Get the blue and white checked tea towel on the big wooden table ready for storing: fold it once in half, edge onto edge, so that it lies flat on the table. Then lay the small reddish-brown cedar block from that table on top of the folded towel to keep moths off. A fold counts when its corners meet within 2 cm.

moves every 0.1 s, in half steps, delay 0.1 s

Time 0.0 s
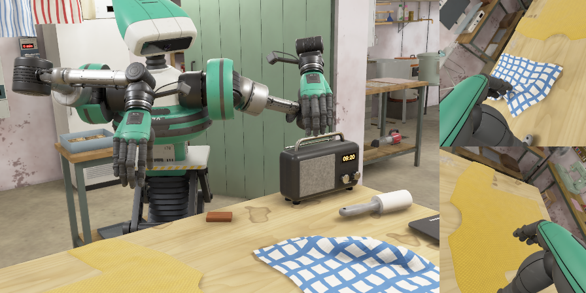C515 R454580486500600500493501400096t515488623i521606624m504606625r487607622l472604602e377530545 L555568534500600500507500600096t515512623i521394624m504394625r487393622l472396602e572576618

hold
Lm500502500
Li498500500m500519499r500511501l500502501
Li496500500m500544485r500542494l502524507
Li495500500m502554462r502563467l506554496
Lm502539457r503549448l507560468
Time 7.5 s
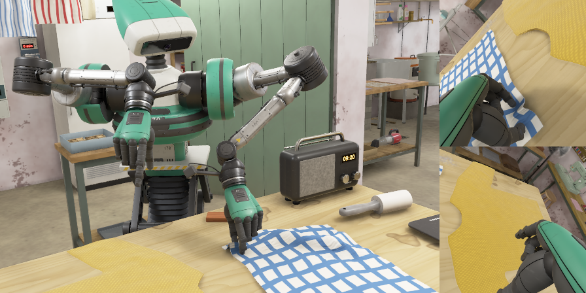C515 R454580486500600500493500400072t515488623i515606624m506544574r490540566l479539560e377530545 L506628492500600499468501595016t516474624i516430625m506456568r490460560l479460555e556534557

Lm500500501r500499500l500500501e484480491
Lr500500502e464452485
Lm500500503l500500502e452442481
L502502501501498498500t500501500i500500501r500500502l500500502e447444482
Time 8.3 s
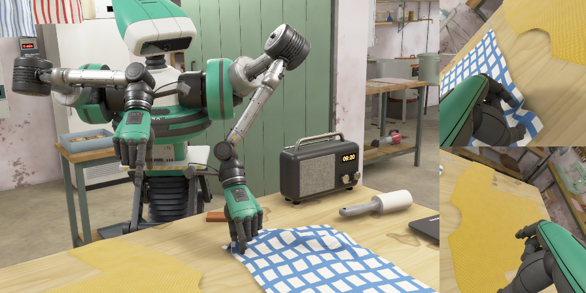C515 R454580486500600500493500400072t515488623i515606624m506544574r490540566l479539560e377530545 L505628492500600499468501595017t515475624i515430625m506457572r490459564l478461558e543518553

Lm500500501
hold
Ll501500501
Lt500501500i500499500
L500504503t500505501i500495501m500500501r500500501
L501504506t500511501i500489501m500500502l500500501
L500504507t500513500i500487500r500501502
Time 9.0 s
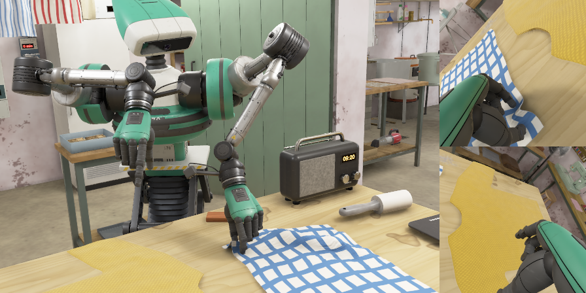C515 R454580486500600500493500400072t515488623i515606624m506544574r490540566l479539560e377530545 L505628492500600499467501595020t515478624i516430625m506457573r491459565l479461559e543518553

L500504507t500511500i500487500
L499504504t499508499i499489500
L499504504t500506499i499492500
L499504504t500503500i499493500
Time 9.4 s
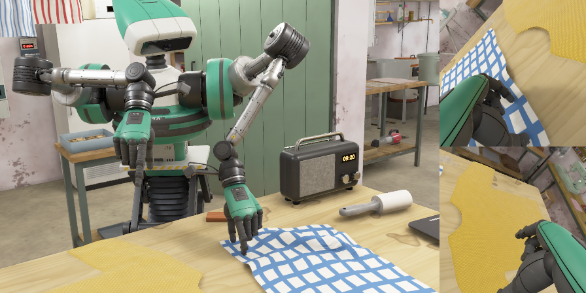C515 R454580486500600500493500400072t515488623i515606624m506544574r490540566l479539560e377530545 L505628494500600499468501595040t515491624i515416625m506457574r491460566l479461559e543518553

L498502506t500499500
L498502506i500497500
Lt500496500i500502500
Lt501490500i501511500m500500498r499499498l500500499
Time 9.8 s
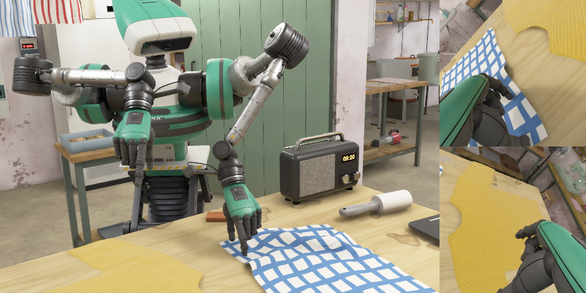C515 R454580486500600500493500400072t515488623i515606624m506544574r490540566l479539560e377530545 L505628495500600499468501595041t515491624i515412625m506457574r491460566l479461559e543518553

Lt501484499i502519499m500500497r500500497l500500497
Lt501482498i502521498m500500497r500500497l501500497
Lt500489498i501514498m500500497r500500497
Lt500495500i500506500m500500497r500500497l501499498
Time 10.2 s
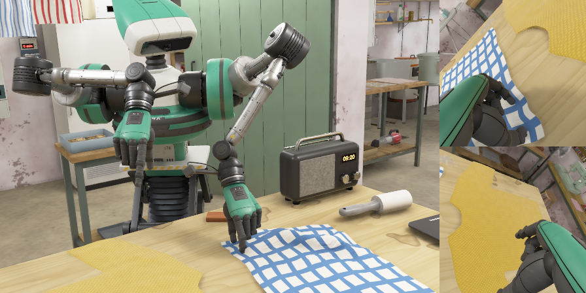C515 R454580486500600500493500400072t515488623i515606624m506544574r490540566l479539560e377530545 L505628495500600500467501595016t516474623i516431624m506457571r490460563l479461557e543518553

Lt500500501i500501501m500500497r500500497l500500498
Li499499501m500500497r500500497l500500498
R504502501t500505501i500496501 L500490503t500502501l500500499
R512506501t500510502i500490502 L503470502t500507501i499493501m500500502r500500502l500500501e525496523
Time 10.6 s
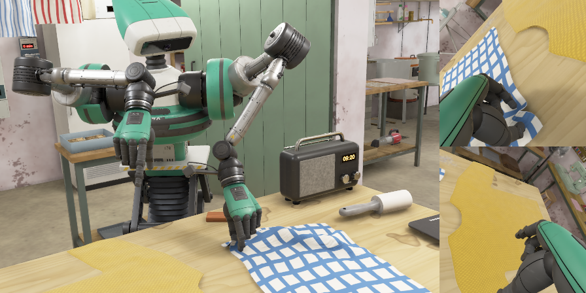C515 R454580486500600500493500400071t515488623i515605624m506544574r490540566l479539560e377530545 L505628495500600500467500595013t515473624i516433624m506457567r490460560l479461554e543518553

R528516505t500512501i500489501 L518446503t500513501i500488501m500499504r500500504l500501503e555502546
R552526510t500513500i500487500 L543430508t500514500i500487500m500500504l500500505e576502573
R568534511500494497500t500510500i500489500 L564430513m500500505e575498587
R572538512501482491500t500510500i500495500 L575450519500504500500r500500502l500500502
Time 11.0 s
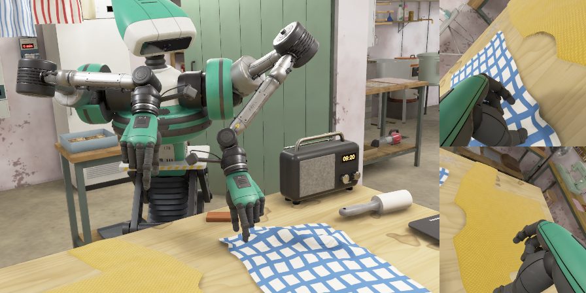C515 R463585487501600501494501400046t515505625i515588625m506544574r490540566l479539560e385532543 L512616496500600500467500595034t515487624i515419625m506457572r491460563l479461559e556518566

R571540511502472487500t500509500i500491500m500500499r500500499l500500499 L585470521500506500500i500499500l500500501
R575544511502470487500t500500499i500499500m500499500 L596482524502506501500r500500502e557518596
R583548514501472488500t500501500i500497500 L605486525502506501500e540506596
R587548515501474488500i499500500m500500501 L611488527e516480585
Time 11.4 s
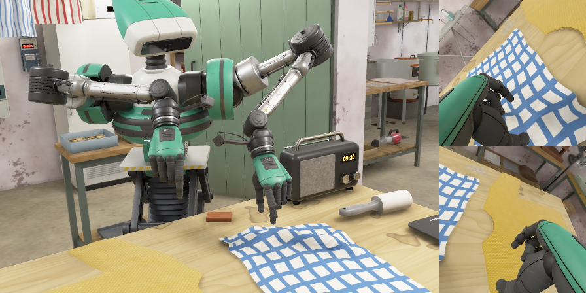C515 R477593489508600503511502401038t515510624i515583626m506543574r490540566l478539559e391539541 L528611500499600500471499596037t515489624i515418625m506457574r491460565l478461559e567521586

R586550514501474488500i500499500r500500501l500500501 L612490528501504498500e496462568
R582546512500472486500e540552496 L608488527500504497500e480448552
R575550511500474486500e537574497 L599494526501506498500
R567552508501478488500m500500499e535582503 L587502522
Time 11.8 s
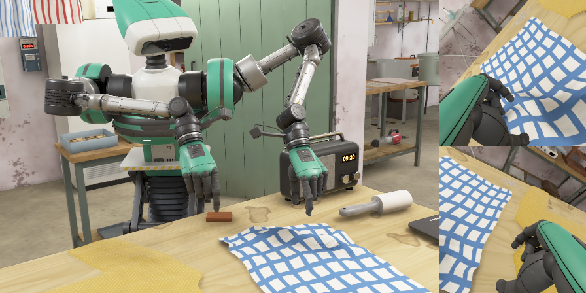C515 R496604492516598506532501405036t515511625i515582626m506543575r490540566l478539560e400550540 L552610507499600500476499597037t515489624i515418625m506457574r491460566l478461560e565512597

R554552506500486493500e534564507 L572512516501502498500
R538550505501492496500 L550524513
R522540503500498497500 L529528508
R509522501 L509516504500500500500
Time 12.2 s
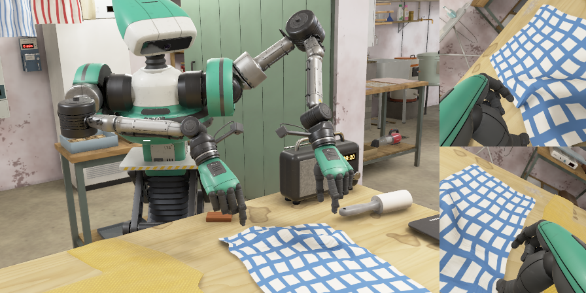C515 R505614493519598509538501408036t515511625i515582626m506543574r490540566l478539560e406559542 L563614509500600501477499597037t515489624i515418625m506457574r491460566l478461560e565512598

hold
L497498500
hold
L500500500
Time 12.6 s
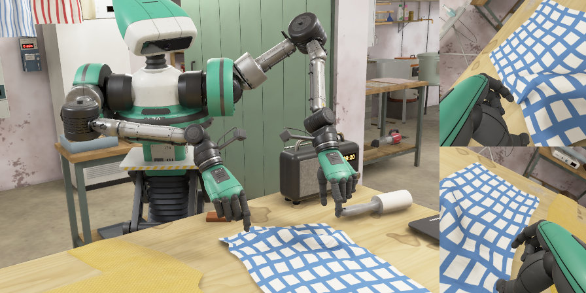C515 R505614493519598508538500407036t515511625i515582626m506543574r490540566l478539560e406560542 L563614509500600501477499597037t515489624i515418625m506457574r491460566l478461560e565512598

hold
R498506503 L499504502
R494518513 L498516506500498500500
R489530522500502500500e484530501 L496530509500496500500
R489540526500504500500e483540503 L496540512500494500500
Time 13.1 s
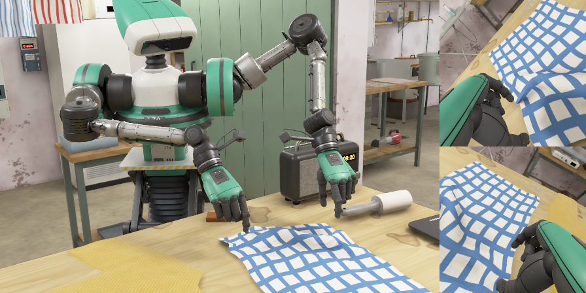C515 R504617495519598508538500407036t515511625i515582626m506543574r490540566l478539560e405562542 L563617510500600501476499597037t515489624i515418625m506457574r491460566l478461560e567515599

R490540525e485534504 L498540510
R491534516e490520503 L500534507500498500500
R497522508 L498522503
R499512504
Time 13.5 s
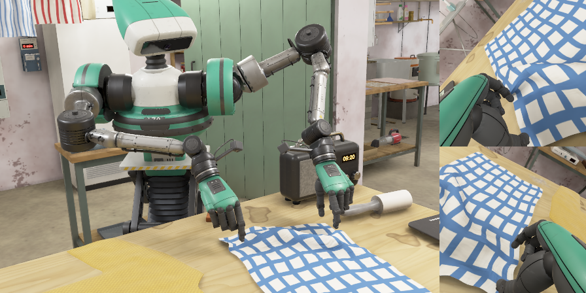C515 R502624499520598507536500407036t515511625i515582626m506543574r490540566l478539560e402567542 L562624512499600501474499597037t515489624i515418625m506457574r491460566l478461560e571522599

hold
hold
L500500500
hold
R500502500 L500502500
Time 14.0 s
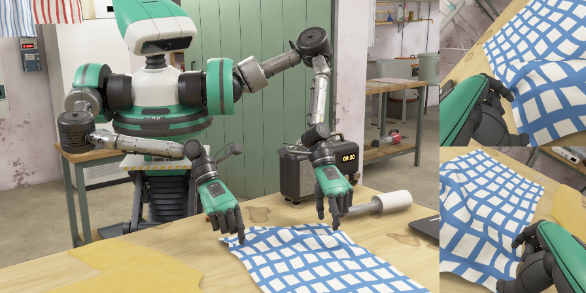C515 R502625499519598507536500407036t515511625i515582626m506543574r490540566l478539560e402567542 L562625512500600501474499597037t515489624i515418625m506457574r491460566l478461560e571523599

R500506500 L500504500
R500508500 L500508500
R500506500 L500508500
R500506500 L500508500
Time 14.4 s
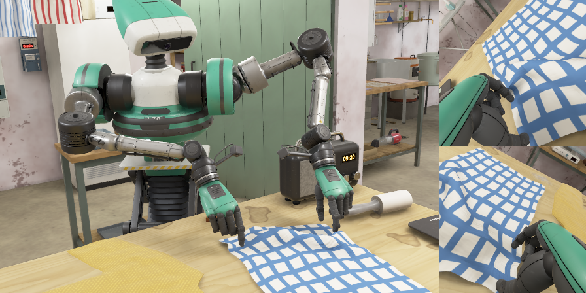C515 R502626499519598508536500407036t515511625i515582626m506543574r490540566l478539560e403568543 L562627512500600501474499597037t515489624i515418625m506457574r491460566l478461560e572524599

R500508500 L499506502
R500508500 L499508502
R500508500 L499508502
R500508500 L500508500
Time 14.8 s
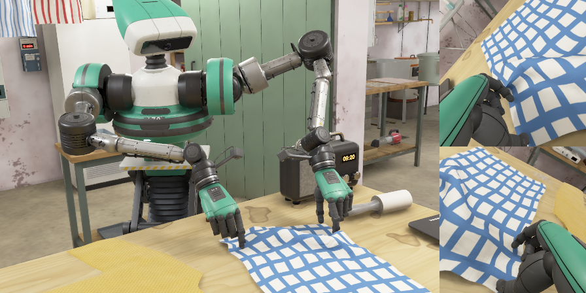C515 R503628499520598508536500407036t515511625i515582626m506543574r490540566l478539560e403569543 L562628512499600501474499596037t515489624i515418625m506457574r491460566l478461560e572525599

R500508500 L500506500
R497508500 L500506500
R497508500 L500508500
R500508500
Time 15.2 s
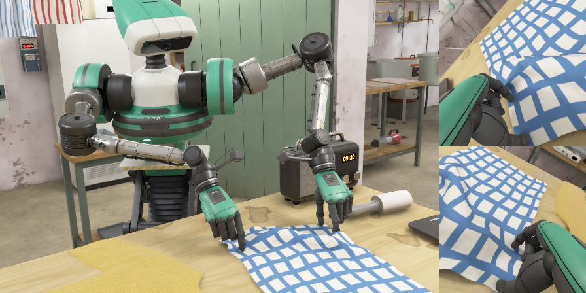C515 R502630499520598507536500407036t515512625i515582626m506543574r490540566l478539560e403569543 L562629512500600500474500597036t515489624i515419625m506457574r491460566l478461560e573527599

R501510498 L500508503
Li500499501
hold
Rt499500500
Ri499500500
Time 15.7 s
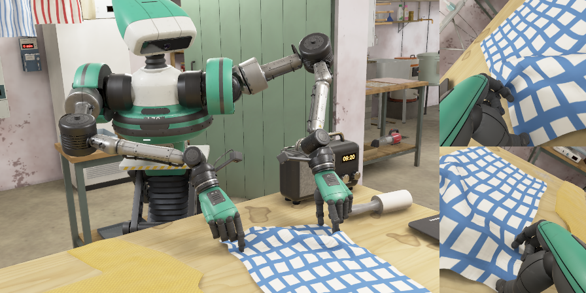C515 R502630499520598508536500407036t516511625i515582625m506543574r490540566l478539560e403570543 L562629512500600500474500597036t515489624i515418626m506457574r491460566l478461560e573527599

hold
L502510501502498501500i500498500
L502510501500498500500
L500510503498500499500
Li499498500
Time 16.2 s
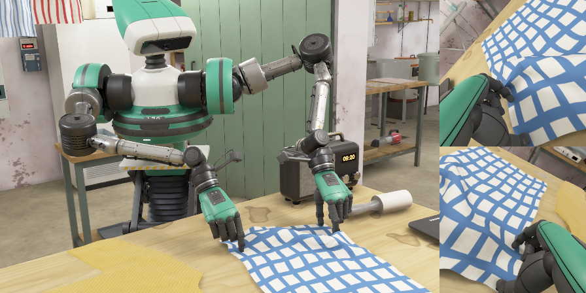C515 R502630499520598508536500407036t515511625i515582625m506543574r490540566l478539560e403570543 L562629512501600498474502596036t515489624i515418626m506457574r491460566l478461560e573528600

Rt499500500i500501500
Lt500500501
L503508500
Li500499500
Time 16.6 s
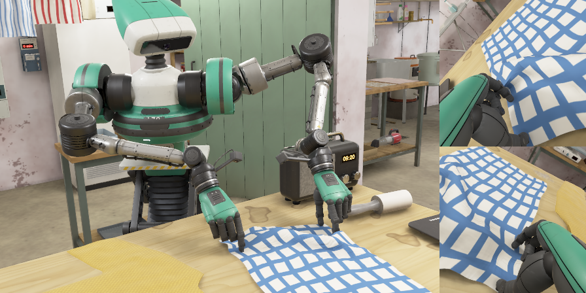C515 R502630499520598508536500407036t515511624i515582625m506543574r490540566l478539560e403570543 L562629512500600498474502597036t515488624i515417625m506457574r491460566l478461560e573527600

Lt500501500
Rt499502500i500498500 Lt500499500i500501500
R501508498t499505500i500495500 L504508498t500496500i500505500
R502508494 L503508495502498501500
R503508492i500495500 L503508492i501505500
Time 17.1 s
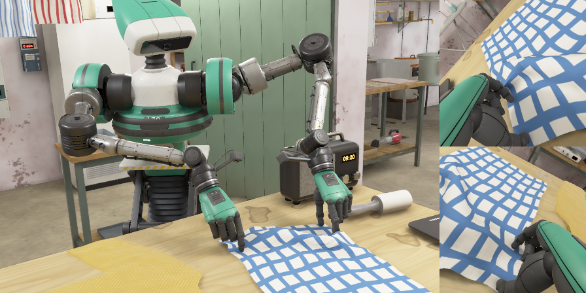C515 R503630499520598508536500407033t515513625i515579625m506543574r490540566l478539560e404570543 L562629511500600499473501596033t515486625i515421625m506457574r491460566l478461560e573527599

R503508492t500504500i500495500 L503508492t500496500i500505500
R503508492t500504500i500495500 L503508492t500496500i500505500
R503508492t500504500i500495500 L503510492t500496500i500505500
R503508492t499505500i500495500 L503508492t500495500i500505500
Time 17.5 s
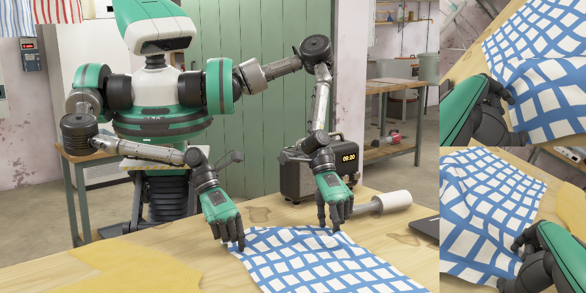C515 R503630498520598507536500407029t516514625i515575625m506543574r490540566l478539560e404570543 L563629510500600499473501596029t515485625i515426625m506457574r491460566l478461560e573528599

R503510492i500495500 L503508492i500505500
R504510491t499505500i500495500 L503510492t500495500i500505500
R503510492t499505500i500495500 L503510492t500495500i500505500
R503508492t499506500i500495500 Lt501494500i501505500
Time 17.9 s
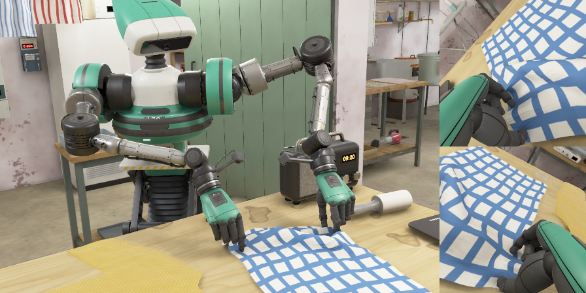C515 R504630496520598508536500407025t516516625i515570625m506543574r490540566l478539560e406569543 L563629509500600499473501596023t514482625i515431625m506457574r491460566l478461560e574529598

R504510491t499506500i500495500 L503508492t501494500i500505500
R504510491t499506500i500494500 L503510492t501494500i500505500
R503510492t499507499i500495500 L503510492t500493500i500505500
R503510492t499508499i500494500 L503510492t501493499i501505500
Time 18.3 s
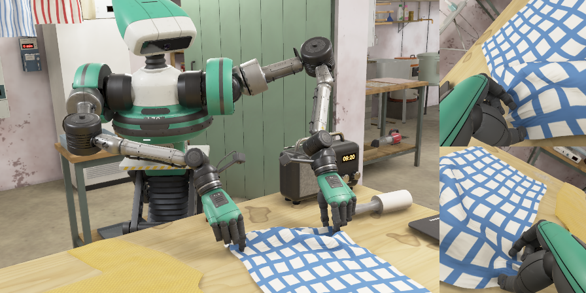C515 R504630495520598507536500407016t516522625i515563626m506543574r490540566l478539560e407569544 L563629507500600499473501596014t514476625i515437625m506457574r491460566l478461560e574530597

R504510491t499507500i500494500 L503510492t501492499i501505500
R503510492i501494500 L503508492i501505500
R502510494t500505500i501494500 L502508494t500495500i500504500
R503510492t500507500i501494500 L502510494t500496500i501504500
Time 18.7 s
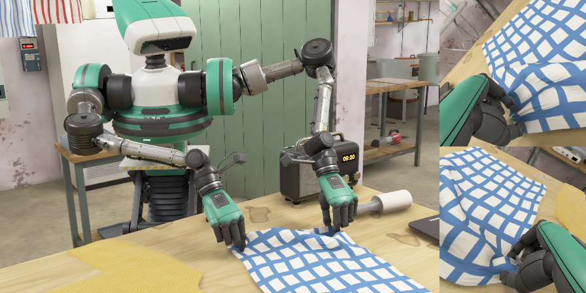C515 R505630494520598508536500407010t516525625i516558626m506543574r490540566l478539560e408569544 L564629506500600499473501596005t515470624i516443625m506457574r491460566l478461560e574531597

R503508492t500508499i501493499 L502510494t500496500i501504500
R502508494t499504499i501493499 Lt500495500i501504500
Ri501493498 Lt500495500i500504500
R501510496 L501510498t500494500i500504500
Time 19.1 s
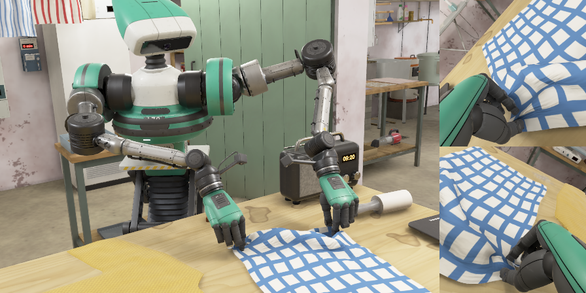C515 R505630493520598508536500407004t516528625i517551625m506543574r490540566l478539560e409569544 L564629505500600499473501596000t515467625i517448626m506457574r491460566l478461560e574532597

Rt499506499i500498500 Lt500493499i501504499
Rt500513497i501493497m500500498r500500498l501500498 Lt500495499i500503499
R500508497t500519495i502487494m500500497r500500497 L502510501t501487496i502510496m500500499r500499499l500500499
Rt500521494i503484493m500500497r500500497l501500497 Lt502481494i503516494m500500497r500500497l501500497
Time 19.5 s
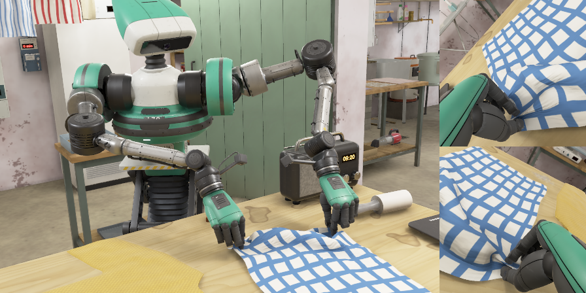C515 R505630493520598508536500407000t516531624i517546624m506543572r490540564l479539558e409569544 L564629505500600499473501596000t515466625i517450625m506457573r491460565l478461559e574532597

R500508497m500500497r500500497 Lt502477492i504519491
Ri503485493m500500497r500500497l501500497 Lm500500497r500500497l501499497
Rt501520494m500500497r500500497 Lm500500497r500500497
Ri503483492m500500497r500500497l500500498 Li504520491m500500497l500500498
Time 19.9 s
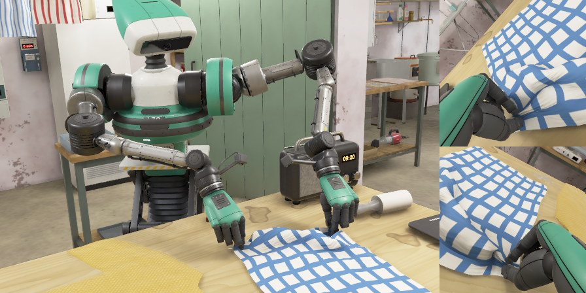C515 R505630493520598508536500407000t516534624i517548625m506544568r490540561l479539555e409569544 L564629505500600499473501596000t515464625i517449625m506456570r491460562l479460556e574532597

Rm500500497r500500497l500500498 Lm500500497r499500497l500500498
Rt501519494m500500497l500500498 Lm500500497l500500498
Rm500500497r500501498l500501498 Lm500500497r500499497l500499498
Rm500501498 Lm500500497l500499498
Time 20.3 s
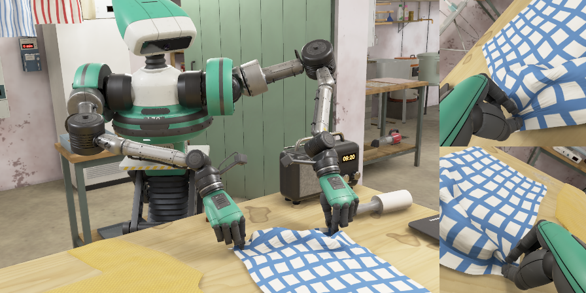C515 R505630493520598508536500407000t516534624i518548625m506544564r491540558l479540553e409569544 L564629505500600499473501596000t515464625i517448626m506456566r490460559l479460553e574532597

Rr499501499l500501499 Lr500499498l500499498
R500498497m500501499r499501499l500501499 L502498501m500499498r499499499
R500486497 L502486501l500499499
R500462500t500517495i502484493r500501499l500501499 L500462500m500499499r500498499
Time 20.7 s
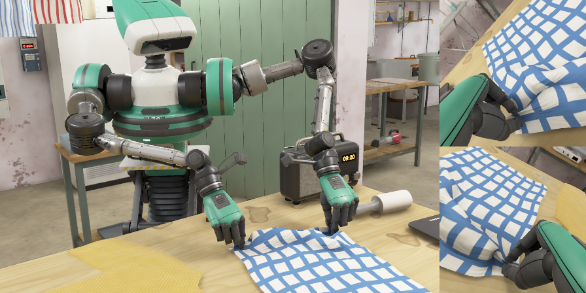C515 R505629493519598508536500407000t516535624i518549625m506545563r490541557l478541551e408569544 L564628505500600499473500596000t515463625i517448626m506456563r490459557l478459551e574530597

R498440503t500511496i501488495r500501499 L498440503
R495418507498502499500t500509497i501491496r500502499 L495418507497502498500
R495408511497504498500 L495406511493502495500
R495398514496506495500r500501500 L496400512490502493500
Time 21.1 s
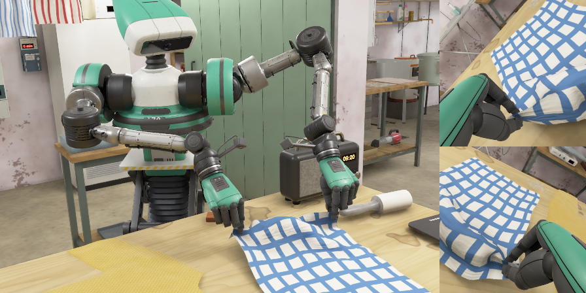C515 R505614494520598506535499406000t516535624i517550625m506545563r490543556l478542551e405562542 L564613506502600497474503596000t515463625i517448626m506455563r490457556l478458551e569518601

R494396515495506494500t500509498m500500501l500500501 L495398514489502492500
R494394515495506494500 L494398515489504492500
R493396517496506495500e482442497 L493396517490504493500e465460563
R491396520496506495500i501489496e483426500 L493398520490502493500e482494578
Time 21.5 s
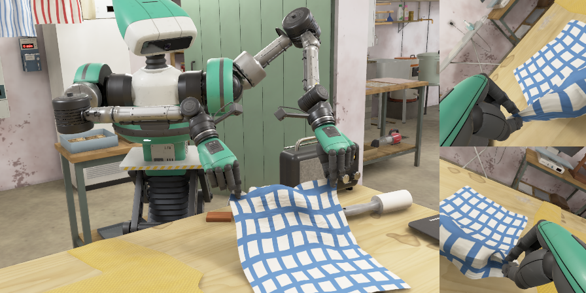C515 R503590497525597501530493405000t516536624i517551625m506545564r490543556l478542552e401552541 L563589509508599488477513596000t515463625i517448626m506455563r490457556l478458551e561506612

R491396523493506495500e480416503 L494400523489502495500e498522587
R490398527493504495500e480428508 L493400527493502495500e506538582
R488400531495506494500 L492400529497504498500e513552572
R484402533496506492500 L491402530500504497500e514554556
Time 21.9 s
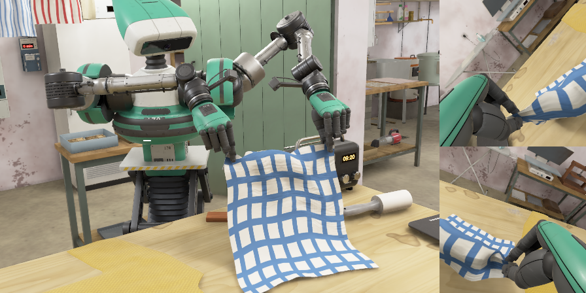C515 R501569502529595495525488404000t515535625i517550625m506545564r490543556l478542552e397537542 L562569515510598483479519596000t515463625i517448626m506455563r490457556l478458551e561512629

R483402535494506491500t500510497i502489496 L490404532501504498500e514554542
R483402537494506491500t501512497i503487495 L489402534501504498500e510540531
R484406540496508492500t500510497i502489496m500500499l501500500 L489404536503504500500e500522524
R484412540496506492500t499509497i500490496 L489412536e497512518
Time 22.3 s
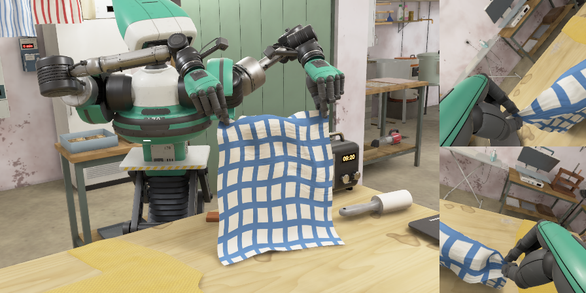C515 R498550510535593490520482404000t516535625i519549625m506545563r490543556l478542552e393528544 L559550522511598483482519597000t515463625i517448626m506455563r490457556l478458551e563521636

R485426536495506494500t500510497i499490496 L489424534503502500500e508522506
R488440528496504495500 L492438526501502498500e511522498
R492454521498504496500m500500501 L495454518
R495474511 L499474509
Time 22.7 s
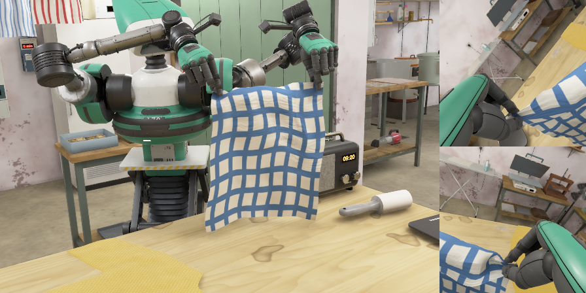C515 R496539515538592487516479404000t515534625i518549625m506545563r490543556l478542551e391523546 L558539527512598484483518597000t515463625i517448626m506455563r490457556l478458551e564524637

R498488503
L500498500
hold
hold
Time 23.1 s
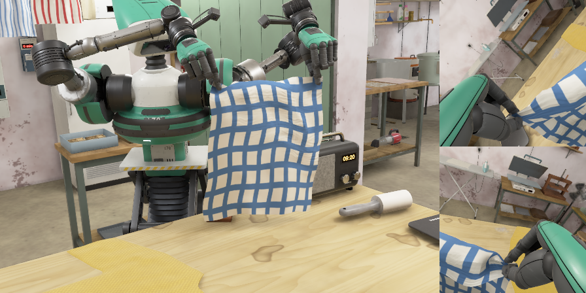C515 R495538515538592486516479404000t515534625i518549625m506545564r490543556l478542551e391522547 L558537527512598484483518597000t515463625i517448626m506455563r490457556l478458551e564524637

hold
hold
hold
hold
